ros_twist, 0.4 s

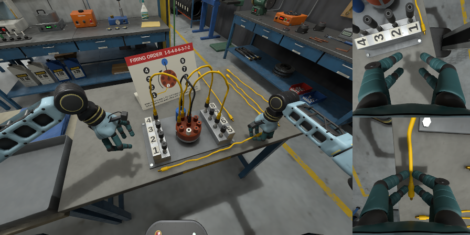R 496 -386 42, 0 0 -100, 94 35 0, 3, tips 19 -10 129, 19 9 129, -19 12 130, -19 -13 130. L 396 185 159, 1 -37 -93, -100 -3 0, 34, tips 19 25 131, 19 -25 131, -19 -25 131, -19 25 131. Base. Head 0 49. Camera 131 1 591, 66 0 -75, 0 -100 0

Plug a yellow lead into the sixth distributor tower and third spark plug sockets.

right_twist: {linear: {x: 0.097, y: -0.016, z: -0.002}, angular: {x: 0.02, y: 0.02, z: 0.39}}
right_gripper: {position: 0.000}
right_thumb: {thumb_x: 0.000, thumb_y: 0.000, thumb_z: 0.000}
right_index: {index_x: 0.000, index_y: 0.000, index_z: 0.000}
right_middle: {middle_x: 0.000, middle_y: 0.000, middle_z: 0.000}
right_ring: {ring_x: 0.000, ring_y: 0.000, ring_z: 0.000}
left_twist: {linear: {x: -0.057, y: -0.207, z: 0.008}, angular: {x: 0.05, y: 0.01, z: 0.27}}
left_gripper: {position: 0.034}
left_thumb: {thumb_x: 0.000, thumb_y: 0.000, thumb_z: 0.000}
left_index: {index_x: 0.000, index_y: 0.000, index_z: 0.000}
left_middle: {middle_x: 0.000, middle_y: 0.000, middle_z: 0.000}
left_ring: {ring_x: 0.000, ring_y: 0.000, ring_z: 0.000}
cmd_vel: {linear: {x: 0.000, y: 0.000}, angular: {z: 0.000}}
head: {pan: 0.00, tilt: 0.00}
